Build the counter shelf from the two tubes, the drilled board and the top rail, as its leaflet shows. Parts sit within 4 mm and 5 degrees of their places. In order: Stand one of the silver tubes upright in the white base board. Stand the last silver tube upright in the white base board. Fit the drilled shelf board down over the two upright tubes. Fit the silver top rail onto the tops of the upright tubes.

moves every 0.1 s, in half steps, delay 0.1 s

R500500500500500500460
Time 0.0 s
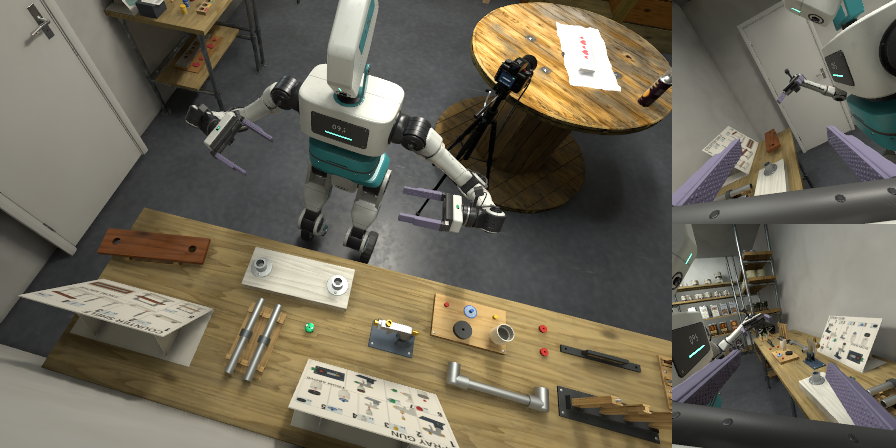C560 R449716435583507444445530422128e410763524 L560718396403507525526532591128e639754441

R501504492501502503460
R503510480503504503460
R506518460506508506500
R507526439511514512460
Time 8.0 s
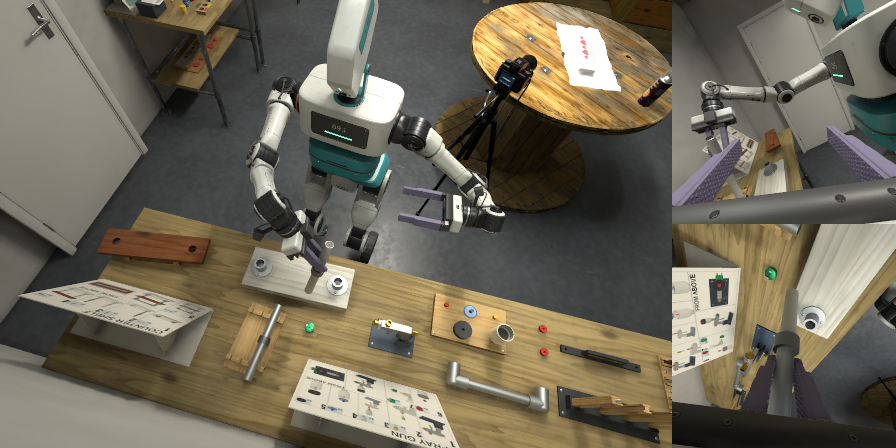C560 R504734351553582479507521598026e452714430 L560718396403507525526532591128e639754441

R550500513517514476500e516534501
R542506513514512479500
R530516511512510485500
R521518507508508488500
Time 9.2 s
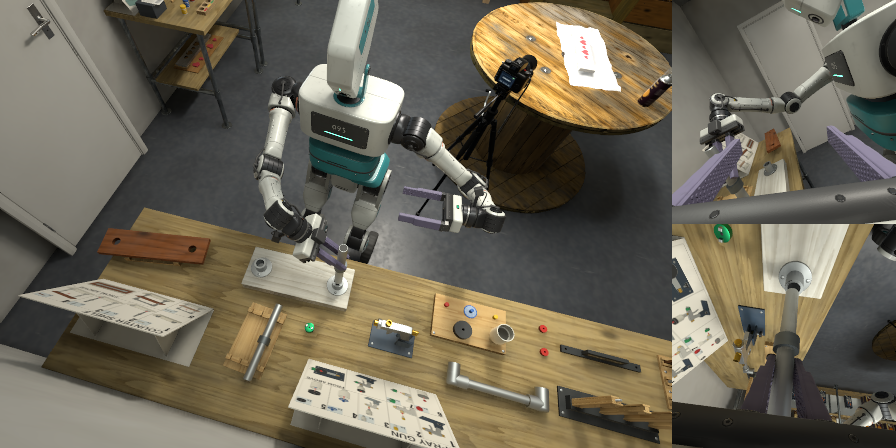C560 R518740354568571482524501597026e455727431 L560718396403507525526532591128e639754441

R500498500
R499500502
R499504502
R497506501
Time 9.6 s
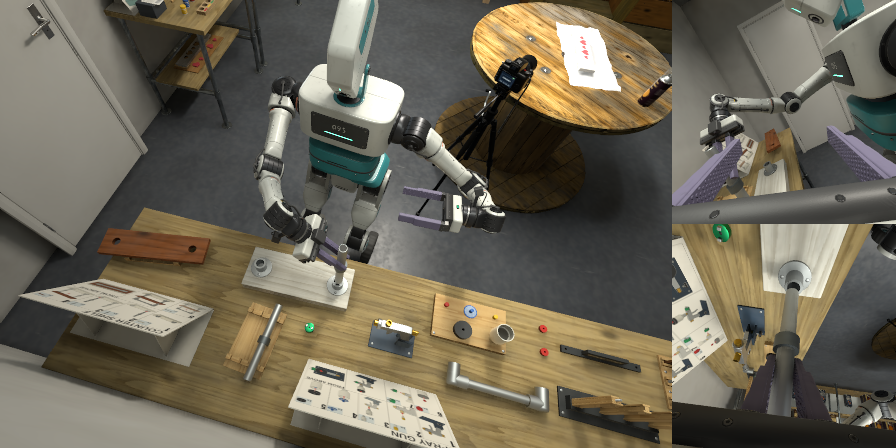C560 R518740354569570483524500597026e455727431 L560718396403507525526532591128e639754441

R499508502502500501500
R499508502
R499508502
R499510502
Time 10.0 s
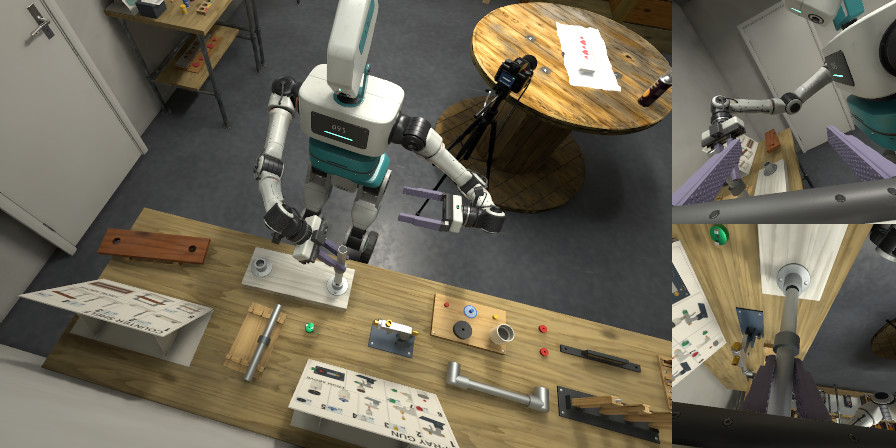C560 R518742354568571483524499597026e455728431 L560718396403507525526532591128e639754441

R499510502
R500508500
R500508500
R499508502
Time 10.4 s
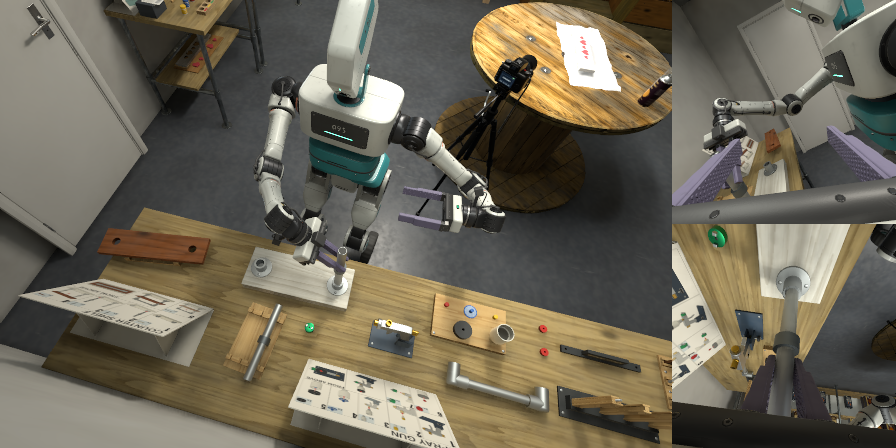C560 R518745354568571483525500597026e455730431 L560718396403507525526532591128e639754441

R499508502
R499508502
R500508500
R500508500
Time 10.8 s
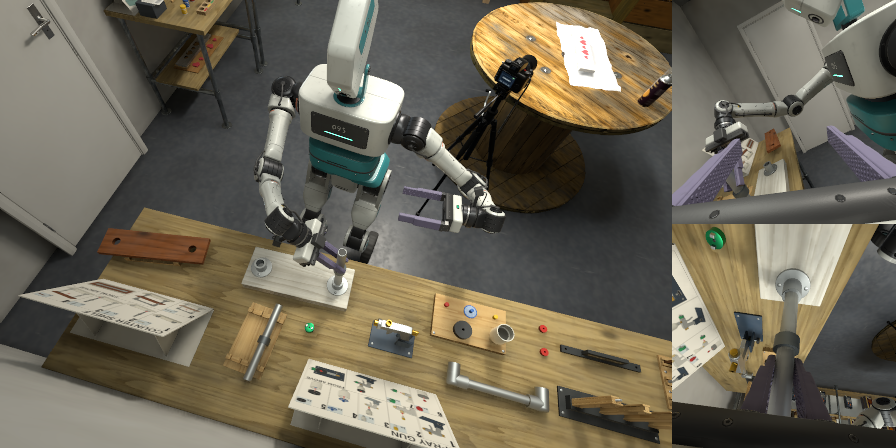C560 R518747355568571483524500597026e454731432 L560718396403507525526532591128e639754441

R500508500
R499508502
R499508502
R500508500
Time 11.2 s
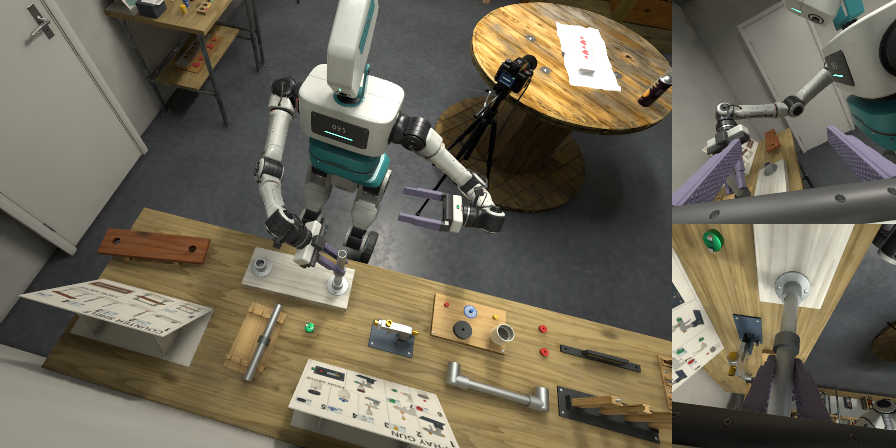C560 R518750355568571483524500597026e454733432 L560718396403507525526532591128e639754441

R500508500
R499508502
R499506502
hold
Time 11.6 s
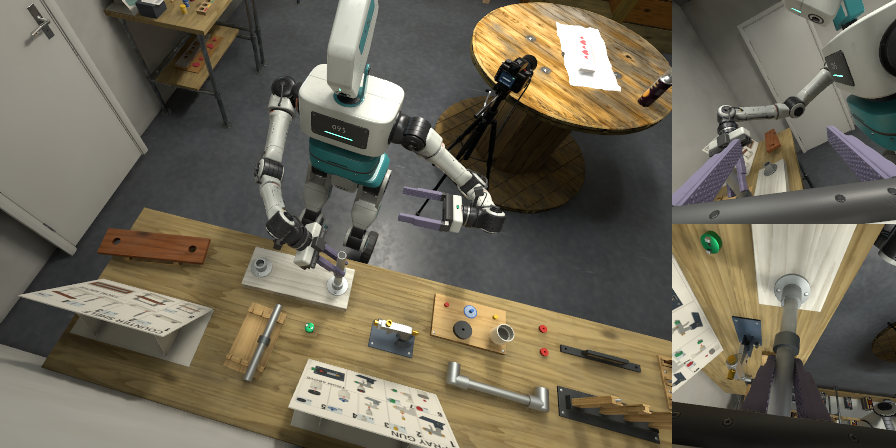C560 R518752355568571483525500597026e454734433 L560718396403507525526532591128e639754441

hold
R500500500500500500528
hold
hold
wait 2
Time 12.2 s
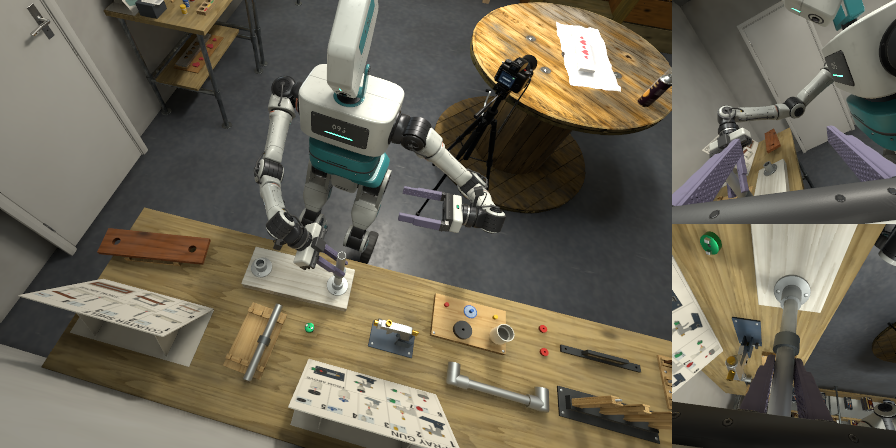C560 R518752355568571483524500597039e454734433 L560718396403507525526532591128e639754441

hold
hold
R493496502
R486488504
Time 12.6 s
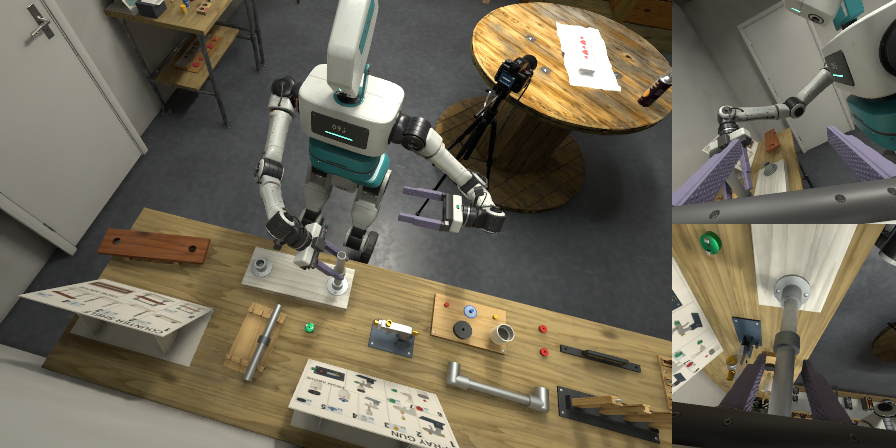C560 R518752355569571483524500597054e454734433 L560718396403507525526532591128e639754441

R477474507
R470464507
R463456508
R459454507499498502500
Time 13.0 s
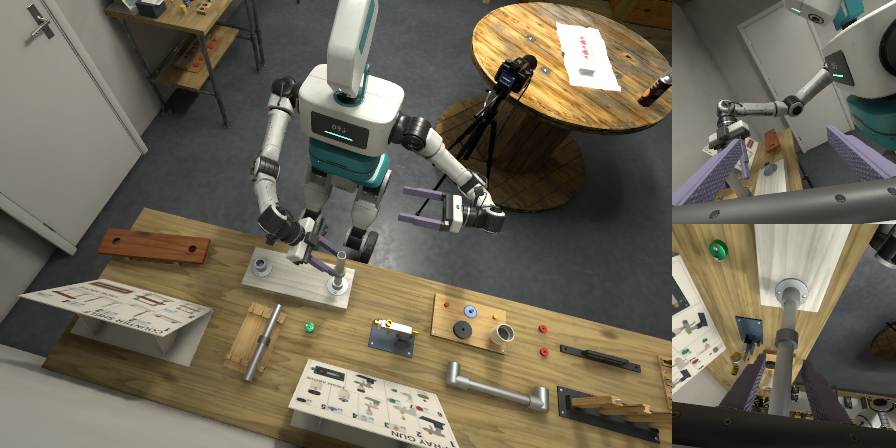C560 R511745356568571483525500597054e450732433 L560718396403507525526532591128e639754441

R461462503495494507500
R466478499494492513500
R467496491492488518500
R469512487488484523500
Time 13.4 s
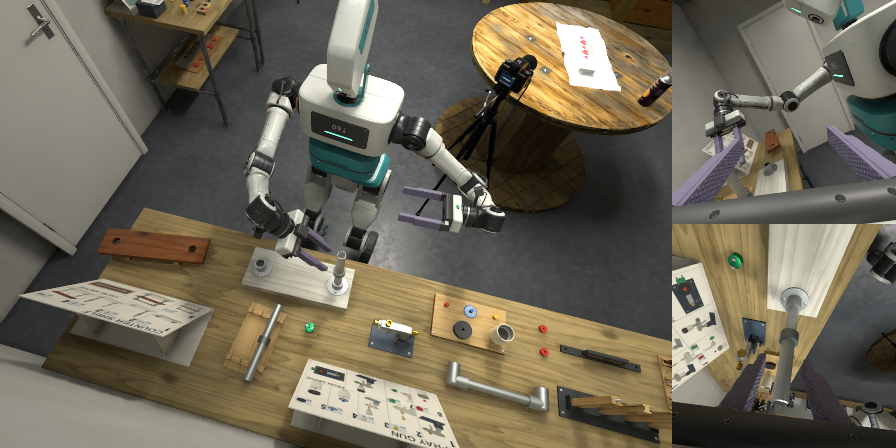C560 R504739356564575483520505598054e447726432 L560718396403507525526532591128e639754441

R472524484484482526500
R471530479484482528500
R472532477484482528500
R472530477484482528500
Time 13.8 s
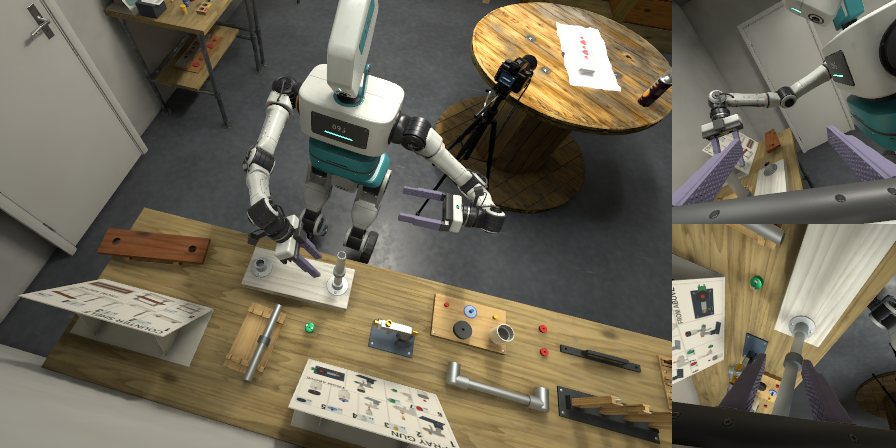C560 R497745352550585482503519598054e448720431 L560718396403507525526532591128e639754441

R471530479485482531500
R472530477483482530500
R472530477484482528500
R469530479484482528500
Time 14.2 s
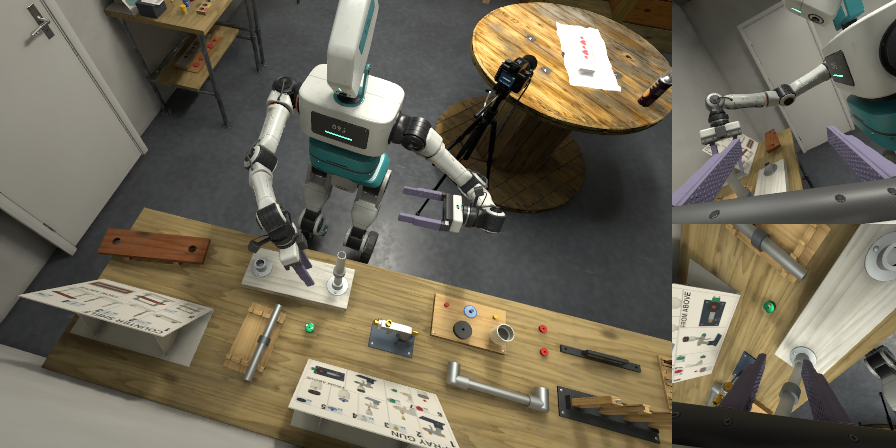C560 R490752347531592477481530594054e450717430 L560718396403507525526532591128e639754441

R470528477484482528500
R470528477484482528500
R472528476484482528500
R472528477484482528500
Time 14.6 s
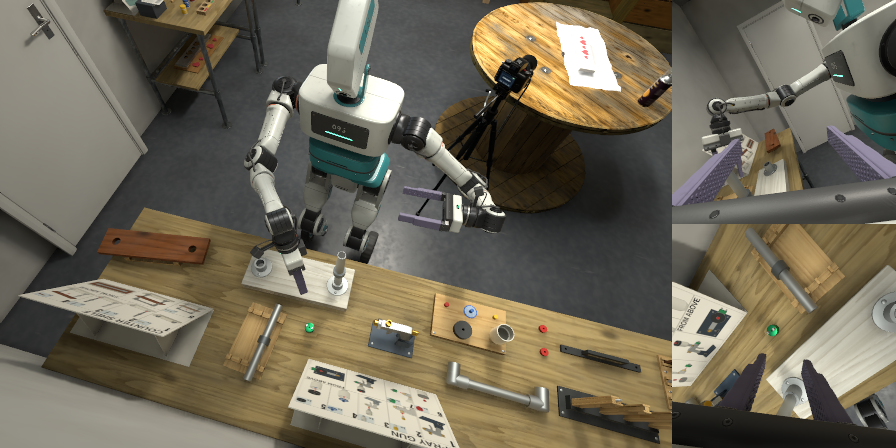C560 R483759342514594469461534585054e450718430 L560718396403507525526532591128e639754441

R472526477484482528500e494522504
R472526476484482528500
R472528476484482528500
R471526475483482530500
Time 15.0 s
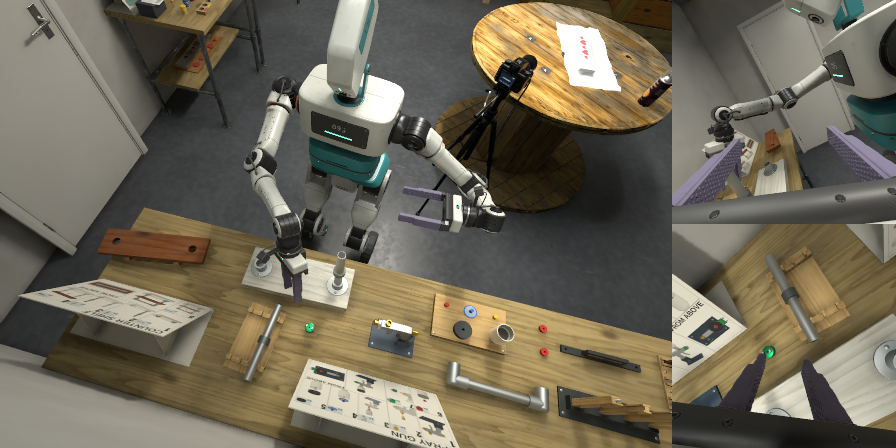C560 R477765336499591458441533574054e448723431 L560718396403507525526532591128e639754441

R472524476484482528500
R474524476484482528500
R472524476484482528500
R472524476484482528500
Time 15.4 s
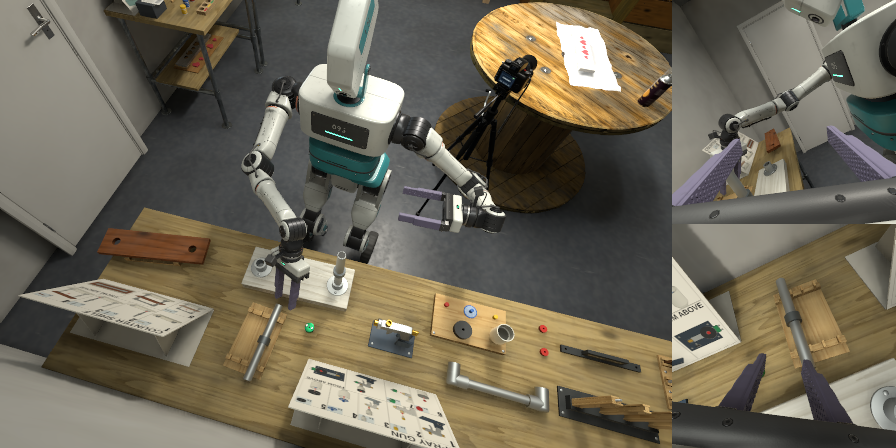C560 R472770332487584448427527562054e446726432 L560718396403507525526532591128e639754441

R474524476484482528500
R475524474484480528500
R475524474484480528500e480508508
R474522476484482528500e481502506
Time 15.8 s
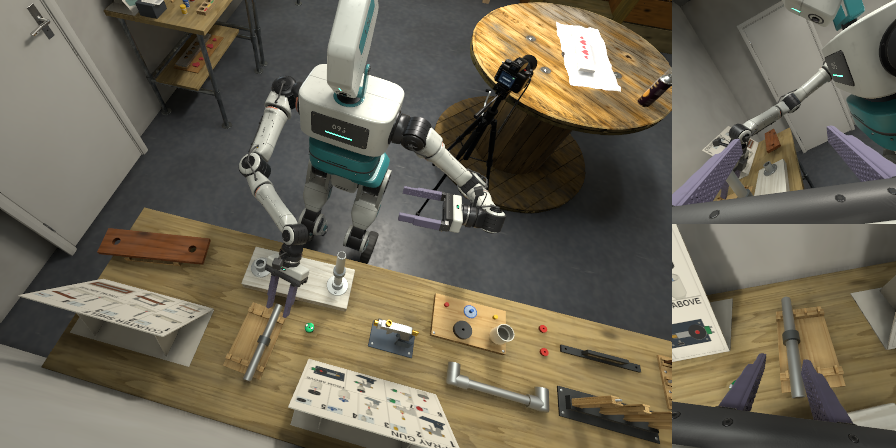C560 R466775326478573435413516547054e443730434 L560718396403507525526532591128e639754441

R476522477484484526500e485500505
R480528478488486523500e492500504
R482526479490488518500e498496499
R489524483494490513500e500494500
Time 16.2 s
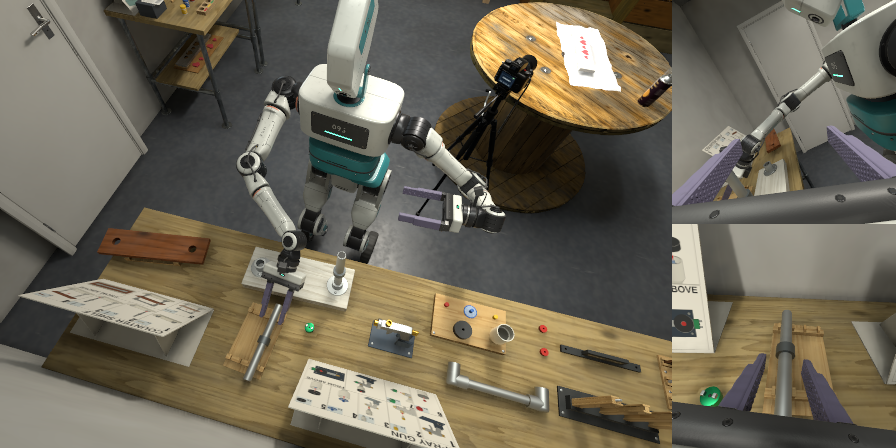C560 R460782320474560424406502534054e440730435 L560717396403507525526532591128e639754441

R491518488e504498499
R496514492497498501500
hold
R500502500500500500500
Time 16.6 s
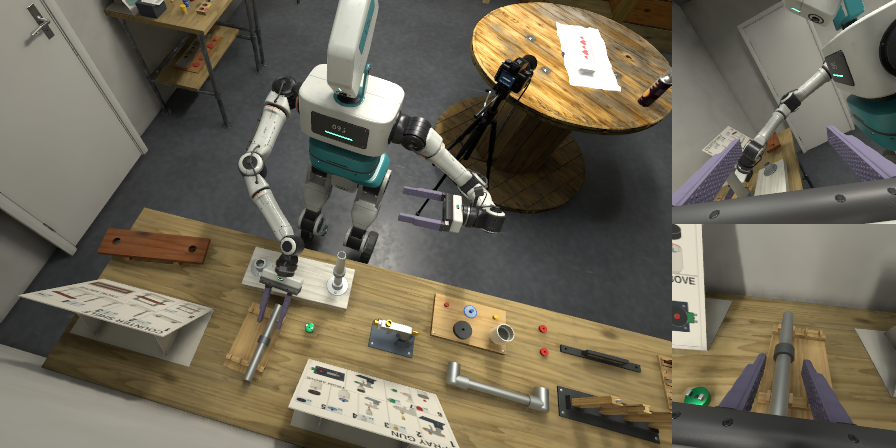C560 R459785319474557422405500532054e441730435 L560718396403507525526532591128e639754441

hold
R500500500
R500502500
R499508497
R498516493e512498496
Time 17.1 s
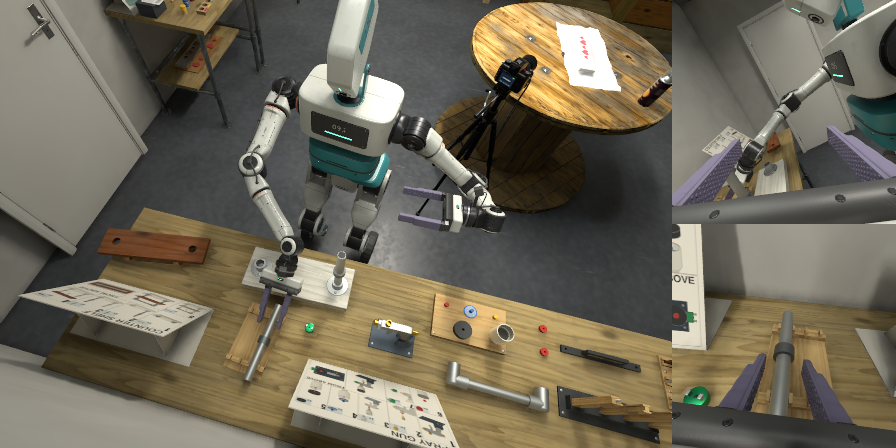C560 R459785318474558423405500532054e441730435 L560717396403507525526532591128e639754441

R495526490e517496495
R495532485e525506494
R495536485
R496534486
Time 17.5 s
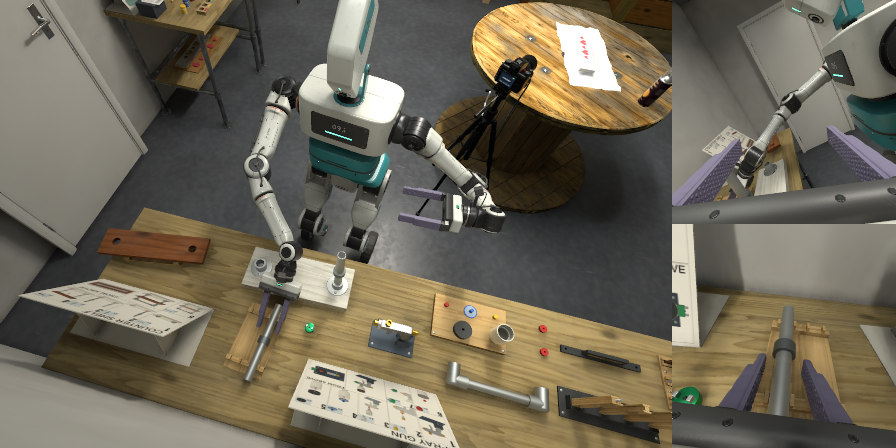C560 R458792315474558423405500532054e447732433 L560718396403507525526532591128e639754441

R497526490e527506495
R498516493e521498495
hold
hold
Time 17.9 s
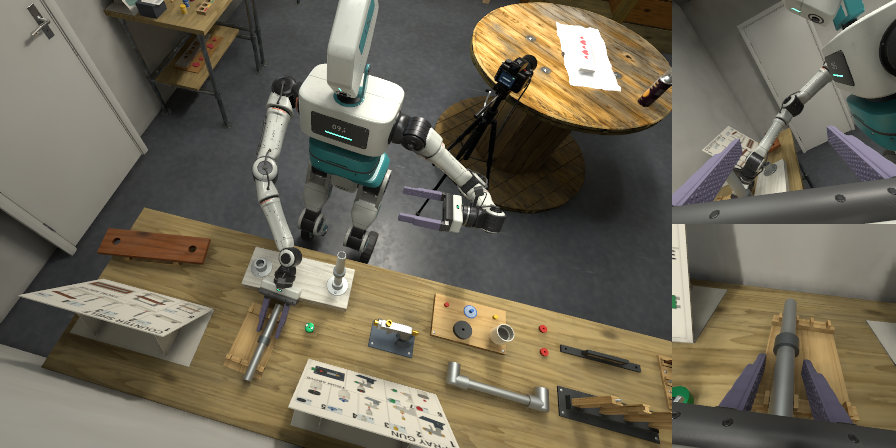C560 R457796314474557423405500532054e451733433 L560718396403507525526532591128e639754441

hold
R500500500500500500460
R500500500500500500460
R500500500500500500460
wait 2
R500500500500500500463
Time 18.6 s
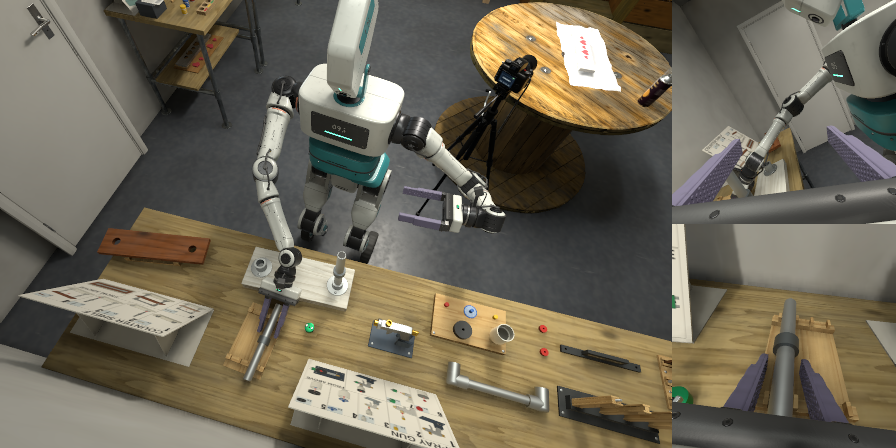C560 R457796314474558423405500532037e451733433 L560718396403507525526532591128e639754441

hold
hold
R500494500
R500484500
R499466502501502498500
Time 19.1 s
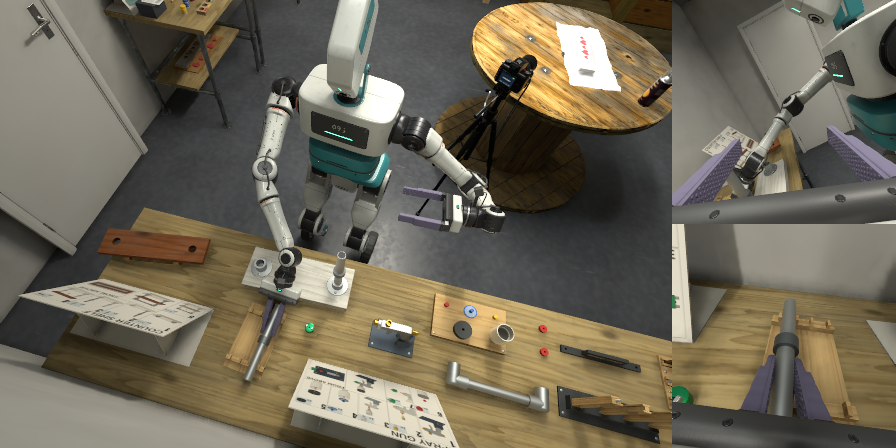C560 R458796314474558423405500532026e451732433 L560718396403507525526531591128e639754441

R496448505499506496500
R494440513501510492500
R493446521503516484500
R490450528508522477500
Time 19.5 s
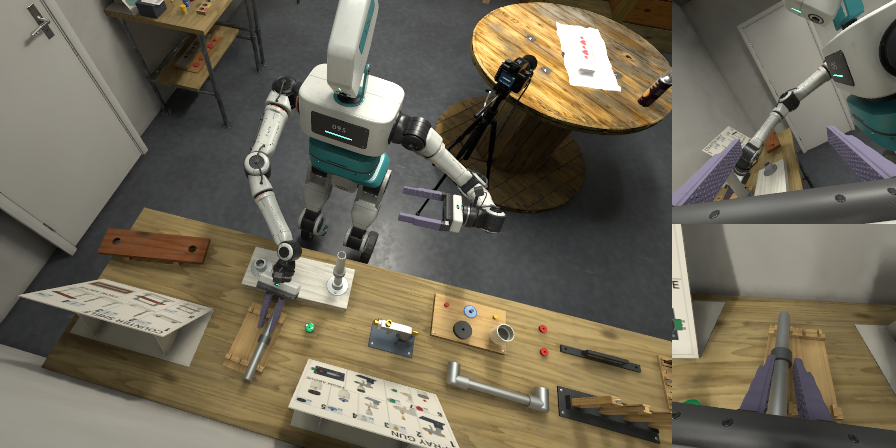C560 R456783317472561426408506540028e444725433 L560717396403507525526532591128e639754441

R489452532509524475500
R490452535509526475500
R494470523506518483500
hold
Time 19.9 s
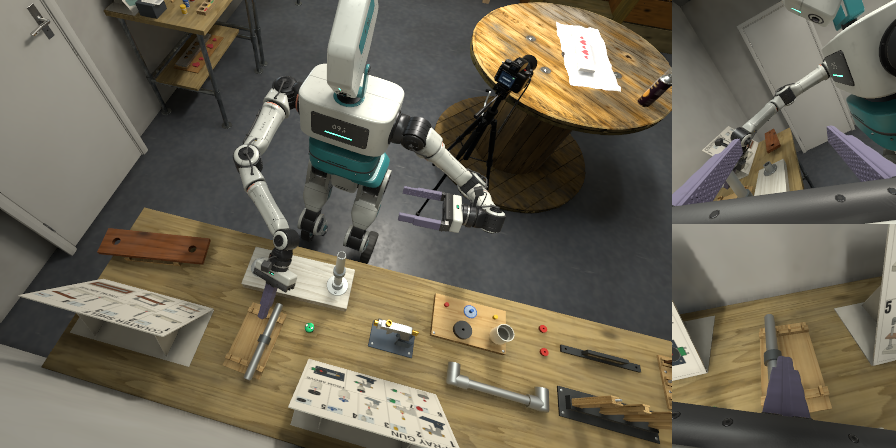C560 R454774323471570434418519555000e439719434 L560717396403507525526532591128e639754441

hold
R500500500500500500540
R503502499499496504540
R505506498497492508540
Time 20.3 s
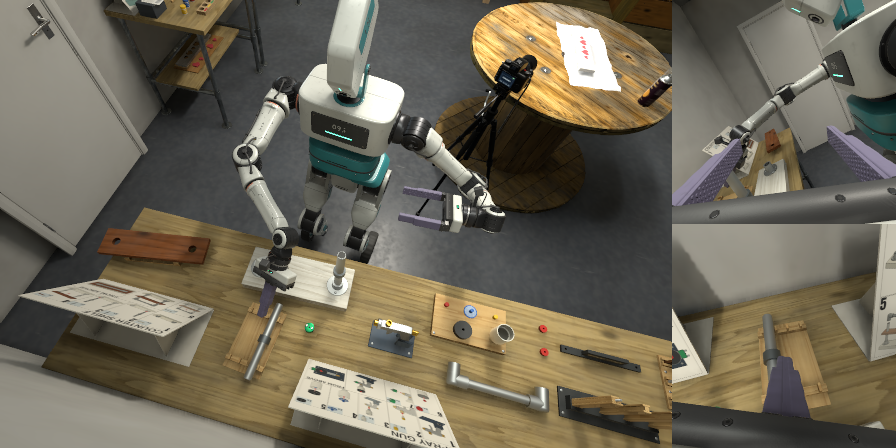C560 R454774323471570434419519555000e439719433 L560718396403507525526532591128e639754441

R510514497496488511540
R512518496494484517540
R515524493495480521526
R516528491494478523500
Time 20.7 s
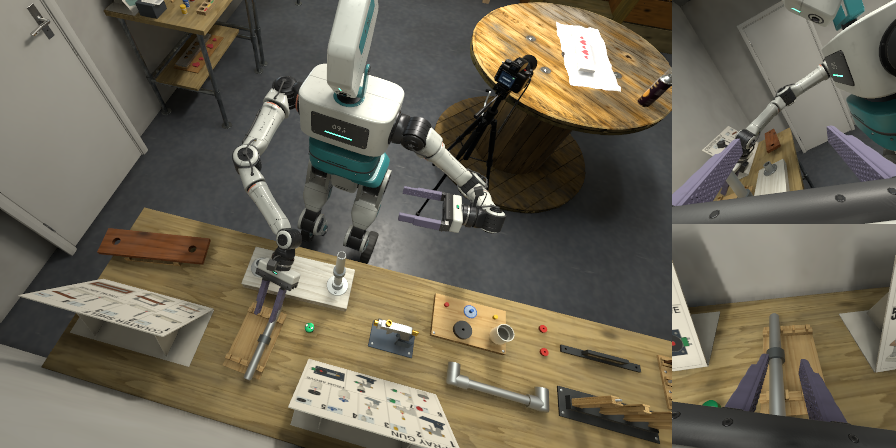C560 R457778322471563428410509543054e438721434 L560717396403507525526532591128e639754441

R514528490493480519500
R512528489495486513500
R505522491497492508500
R500516494
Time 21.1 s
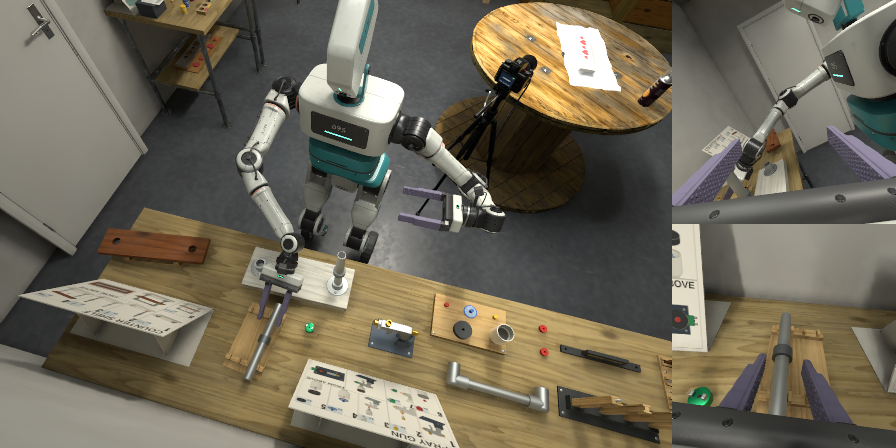C560 R460783320473558423406500533054e440724434 L560717396403507525526532591128e639754441

R497508497
hold
hold
hold
R499506497
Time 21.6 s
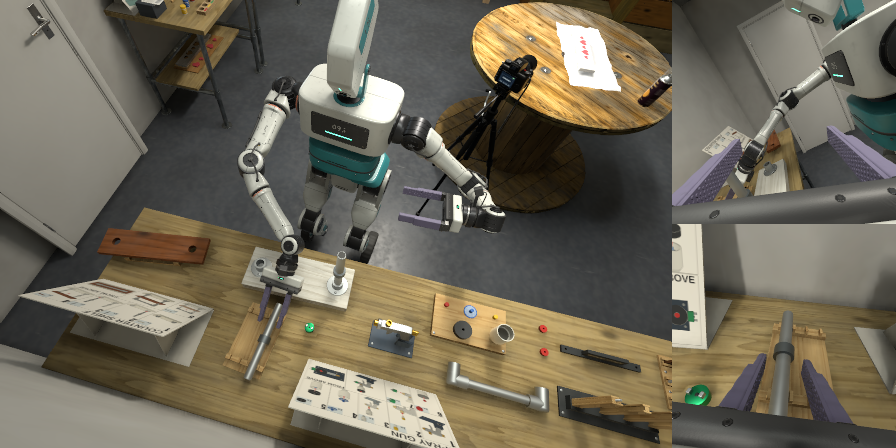C560 R459785319473558423405500533054e441726434 L560718396403507525526532591128e639754441

R496516492
R496526488
R496534486
R495536483
